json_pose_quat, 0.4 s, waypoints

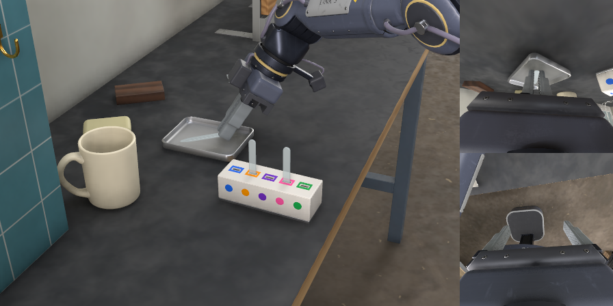R 411 -174 257, 0 0 -100, 0 -100 0, 110. L 710 -39 22, 46 31 -83, -55 84 1, 9. Camera 255 809 552, 40 -76 -51, -89 -46 -3
{"right": {"position": [0.411, -0.174, 0.257], "rotation": [0.000, -1.000, 0.000, 0.001], "gripper": 0.110}, "left": {"position": [0.710, -0.039, 0.022], "rotation": [0.275, -0.272, 0.918, 0.086], "gripper": 0.009}}

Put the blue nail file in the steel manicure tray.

{"left": {"position": [0.709, -0.039, 0.021], "rotation": [0.273, -0.273, 0.919, 0.082], "gripper": 0.024}}
